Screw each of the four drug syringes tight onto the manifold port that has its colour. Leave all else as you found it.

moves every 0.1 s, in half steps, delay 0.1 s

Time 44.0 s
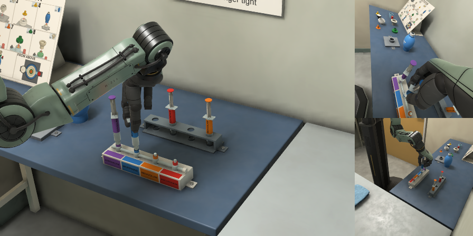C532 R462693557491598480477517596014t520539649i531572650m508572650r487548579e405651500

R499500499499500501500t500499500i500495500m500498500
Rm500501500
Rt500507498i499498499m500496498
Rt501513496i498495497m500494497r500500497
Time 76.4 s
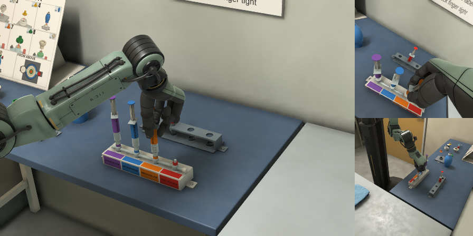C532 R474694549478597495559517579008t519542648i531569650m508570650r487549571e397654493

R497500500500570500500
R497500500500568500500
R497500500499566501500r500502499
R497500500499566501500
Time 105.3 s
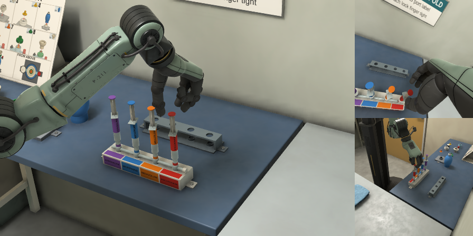C532 R486672541485599503573510567042t519526648i531587650m508587650r486549579e402653493

R476444465520470469500t500494500i500506500m500506500
R467456454524484467500t500490500i500509500m500509500
R466464450526492469500t500489500i500510500m500510500
R472476460520496477500t500488500i500511500m500511500
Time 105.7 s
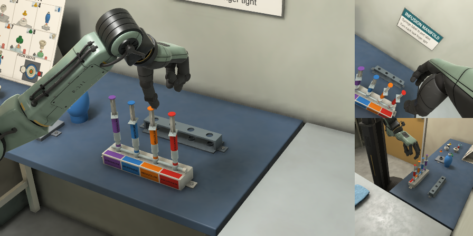C532 R482660534508598517557482580057t519518648i531594650m508594650r486549579e395654488

R483488475514500485500t500489500i500511500m500511500
R493496490507500493500t500492500i500508500m500508500
Rt500495500
Rm500502500
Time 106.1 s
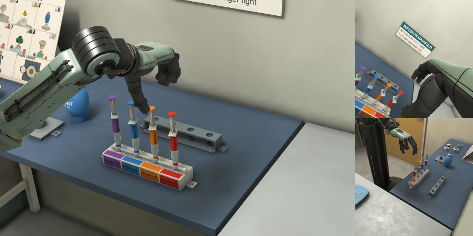C532 R479657530518595526553469579081t519506649i531606650m508606650r486549579e383656485

hold
hold
hold
hold
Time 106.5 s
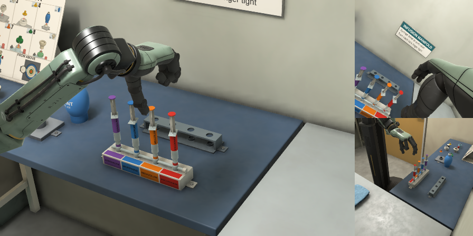C532 R479657530517595526553469579084t519504649i531607650m508608650r486549579e384656485

hold
hold
hold
hold
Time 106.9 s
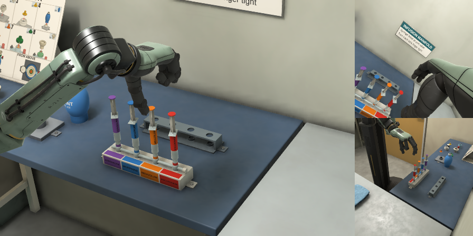C532 R479657530517595526553469579084t519504649i531607650m508608650r486549579e384656485

done
